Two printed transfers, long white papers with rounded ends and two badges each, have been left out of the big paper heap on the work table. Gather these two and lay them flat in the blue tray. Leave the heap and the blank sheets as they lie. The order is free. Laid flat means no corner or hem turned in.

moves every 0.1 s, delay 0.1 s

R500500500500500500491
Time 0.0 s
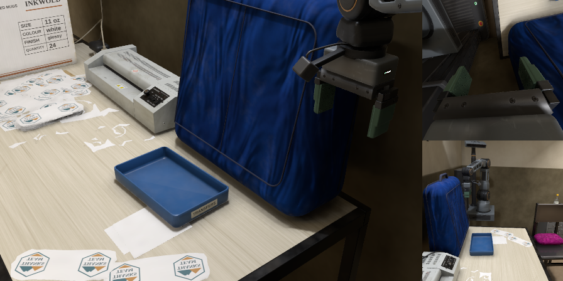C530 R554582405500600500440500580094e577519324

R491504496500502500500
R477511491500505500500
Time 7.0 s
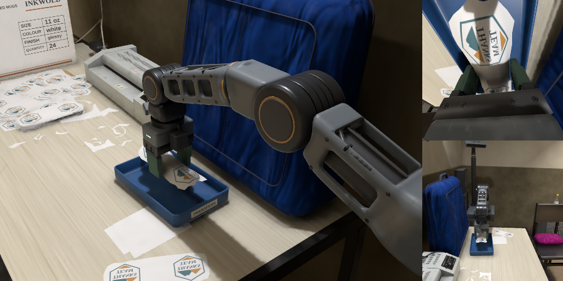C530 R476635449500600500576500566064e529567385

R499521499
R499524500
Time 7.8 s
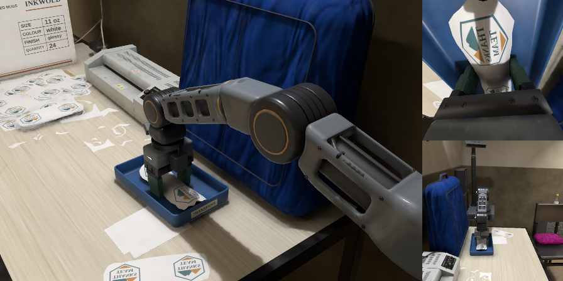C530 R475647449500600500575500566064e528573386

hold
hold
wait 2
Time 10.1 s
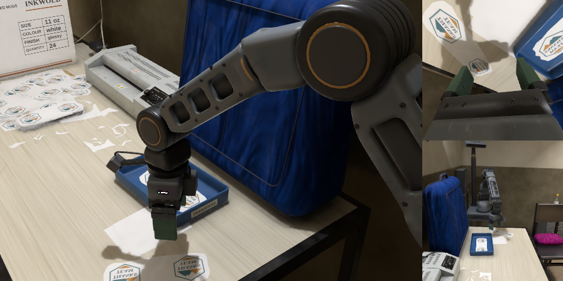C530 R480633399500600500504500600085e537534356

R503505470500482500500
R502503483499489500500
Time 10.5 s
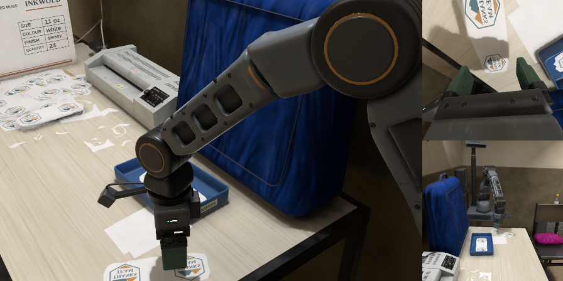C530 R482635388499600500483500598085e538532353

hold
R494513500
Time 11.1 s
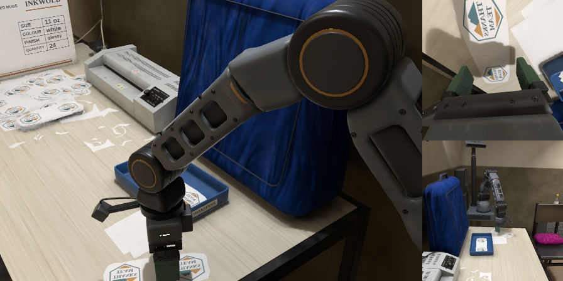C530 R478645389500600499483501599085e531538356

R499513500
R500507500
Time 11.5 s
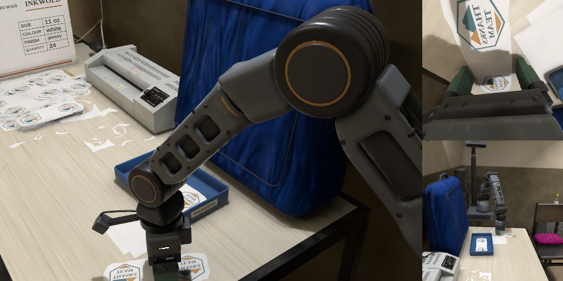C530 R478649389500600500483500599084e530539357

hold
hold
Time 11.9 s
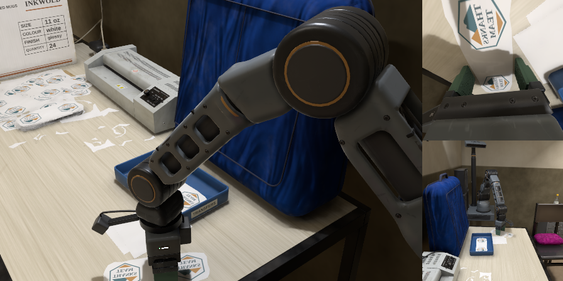C530 R478649389500600500483500599075e530540357

hold
hold
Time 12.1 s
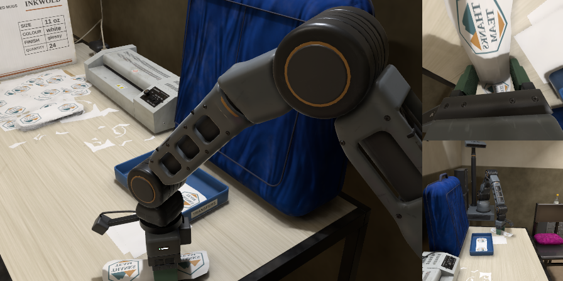C530 R478649388500600500483500599064e530540357

R500505500
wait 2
R500494500
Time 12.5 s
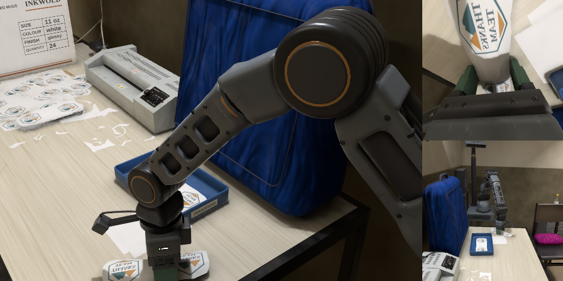C530 R478649388500600500483500599064e530540357

R500482501500502500500
R500471507500509501500
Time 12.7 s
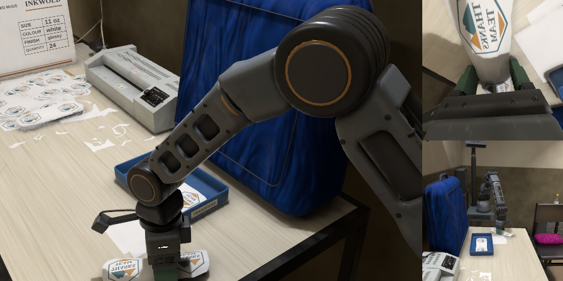C530 R478645389500600500484500599064e531538356

R500468515500515500500
R500473526500518500500
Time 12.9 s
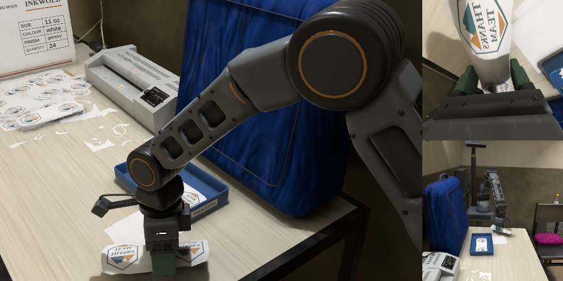C530 R478638392500600500495500600064e534536356

R500480535500519500500
R501488541500520500500
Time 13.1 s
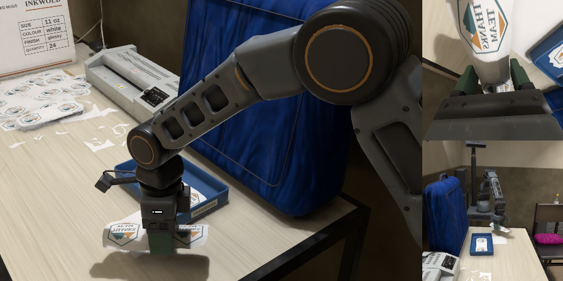C530 R478634397500600500506500600064e535536356

R500493544500520500500
R500497544500519500500
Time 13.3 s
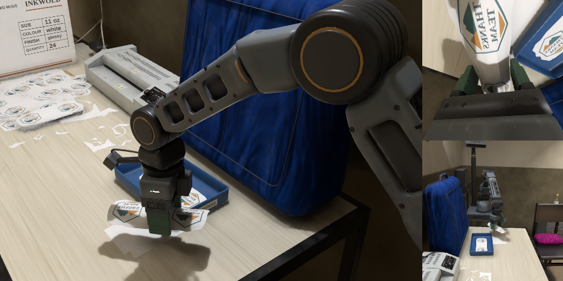C530 R478632406500600500521500598064e535537360

R500499544500519500500
R501501543500518500500
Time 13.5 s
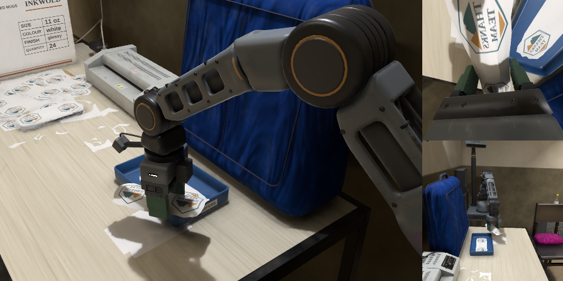C530 R477632416500600500535500593064e534541365

R500502544500519500500
R500503544500519500500
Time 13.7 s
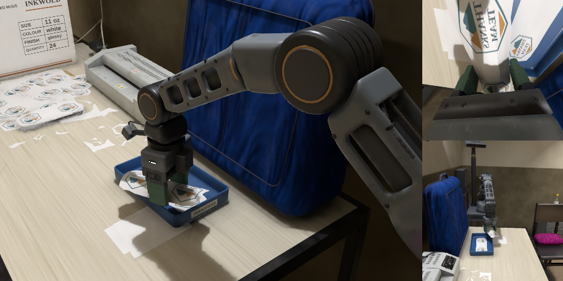C530 R477632428500600499552501586064e532548373

R500504543501519500500
R501505538501519500500
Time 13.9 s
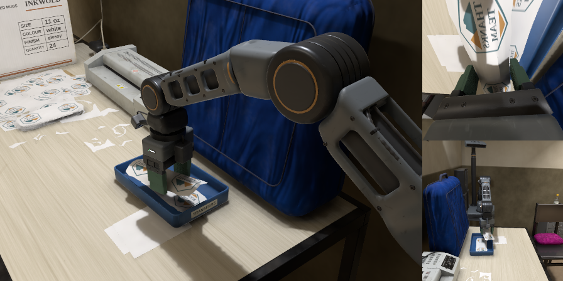C530 R477633435500600499561501579064e532551376

R500505531500517500500
R500503518500511500500
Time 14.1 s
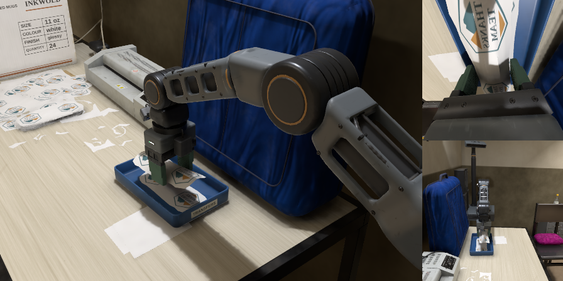C530 R478634443500600500571500570064e531558380

R500502506
hold
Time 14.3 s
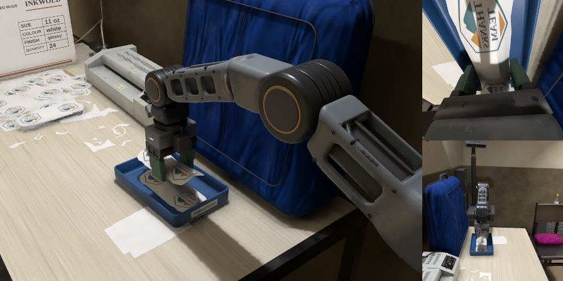C530 R478634446500600499576500565064e530563383

R500500500
R500501500
R500510500
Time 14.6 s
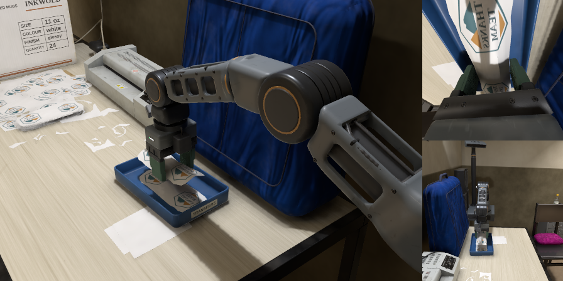C530 R478634446500600500576500565064e530563383

R500521500
R499524500
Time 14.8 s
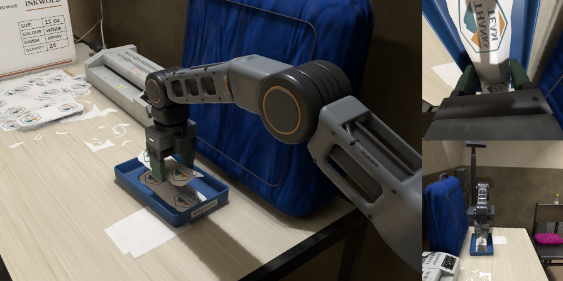C530 R478637446500600500576500565064e530565384

R500521500
R500516500
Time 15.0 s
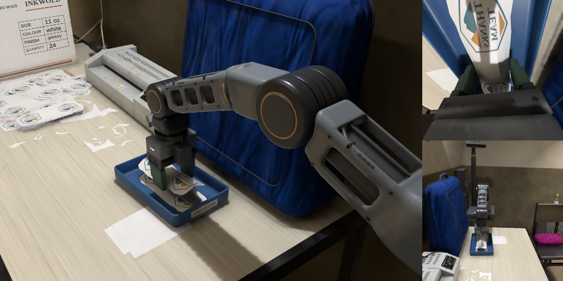C530 R477643446500600500576500565064e529567385

R500512500500500500521
hold
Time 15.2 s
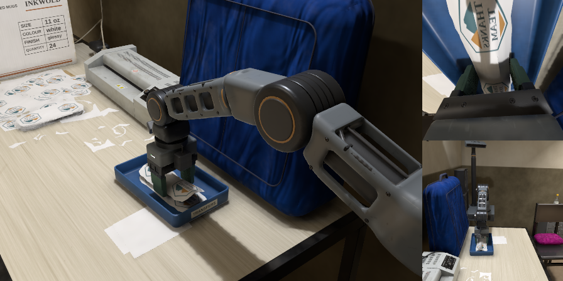C530 R478645446500600500576500565064e529568385

R500501500
hold
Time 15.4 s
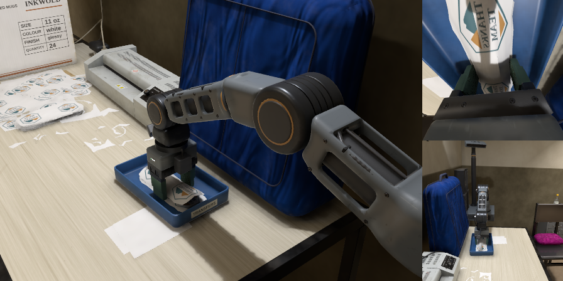C530 R477647446500600500576500565072e529568385

hold
hold
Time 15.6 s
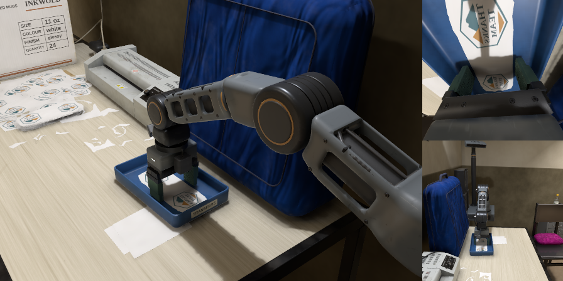C530 R478647446500600500576500565085e529568385

hold
hold
R500483500500500500509
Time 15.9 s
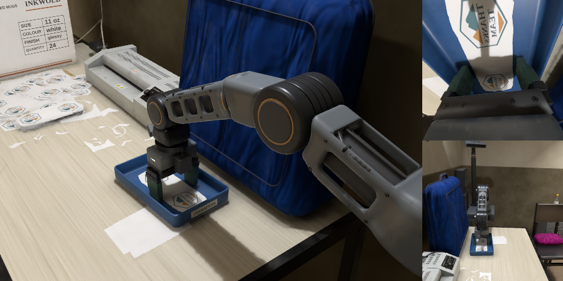C530 R478647446500600500576500565085e529568385

R501465499
R503454495
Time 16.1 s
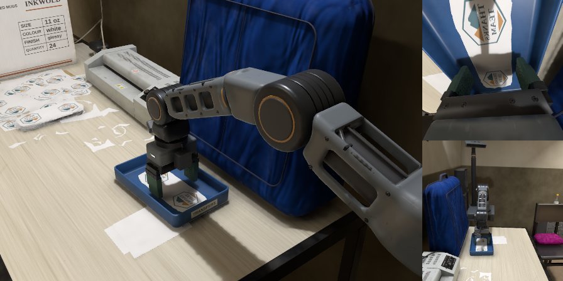C530 R478639446500600500576500565090e530565384

R507452490
R514455483
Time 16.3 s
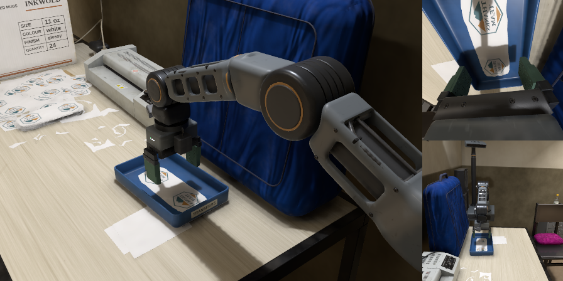C530 R478632445500600500576500565094e531562383

R520459477
R522467474
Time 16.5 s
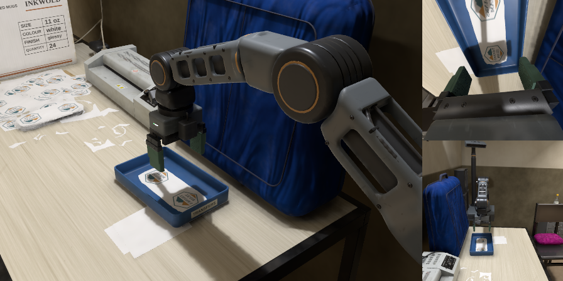C530 R482622441500600500576500565094e534553379

R520476476
R512488485
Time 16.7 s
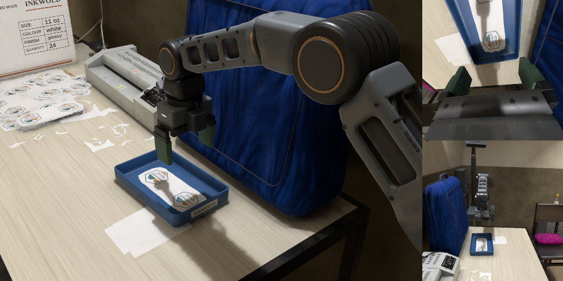C530 R488614434500600500576500565094e540541371

R504496495
hold
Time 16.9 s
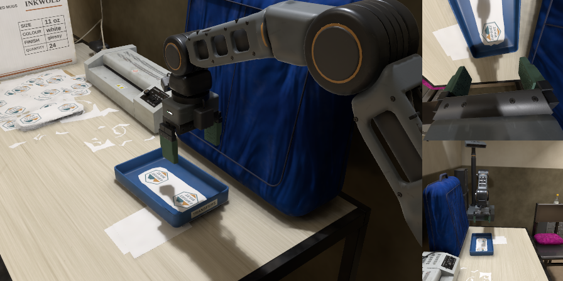C530 R489613433500600500576500565094e541540370

hold
hold
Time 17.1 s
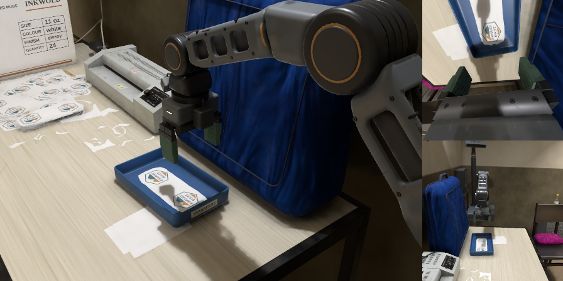C530 R489613433500600500576500565094e541540370

hold
hold
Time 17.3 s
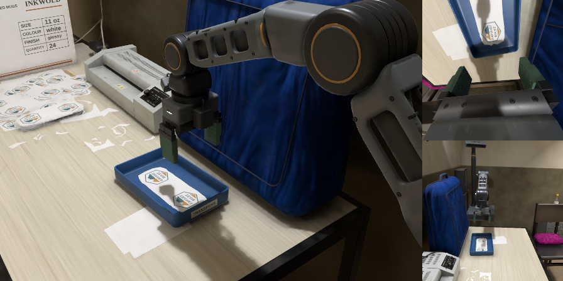C530 R489613433500600500576500565094e541540370

hold
hold
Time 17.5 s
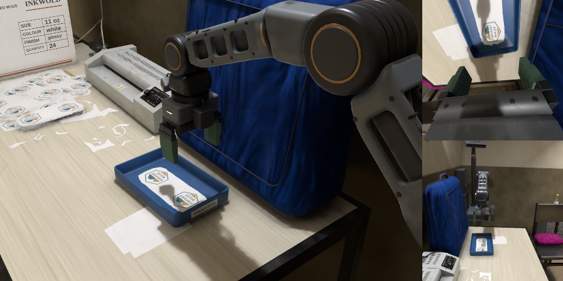C530 R489613433500600500576500565094e541540370

hold
hold
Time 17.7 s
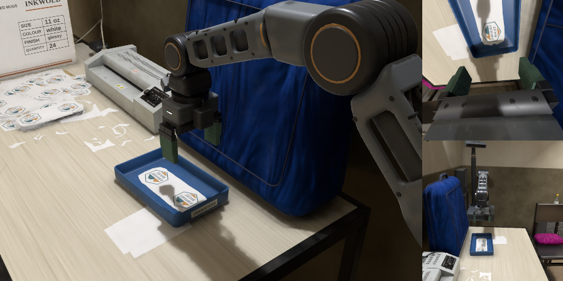C530 R489613433500600500576500565094e541540370

done
